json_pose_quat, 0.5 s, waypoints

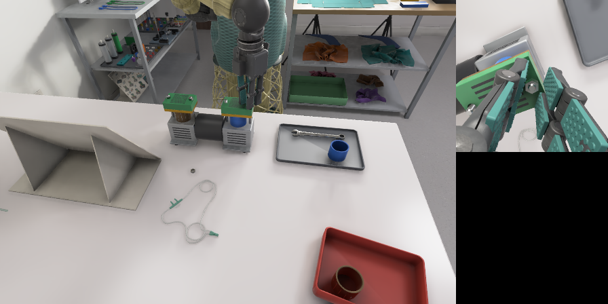R 761 71 176, 1 0 -100, 70 71 1, 20. Base. Camera 1402 114 603, -69 -13 -71, -13 99 -5
{"arm": {"position": [0.761, 0.071, 0.176], "rotation": [0.002, 0.378, 0.926, 0.002], "gripper": 0.020}, "base": [0.000, 0.000, 0.000]}

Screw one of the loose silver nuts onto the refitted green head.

{"arm": {"position": [0.760, 0.071, 0.176], "rotation": [0.003, -0.117, 0.993, -0.001]}}
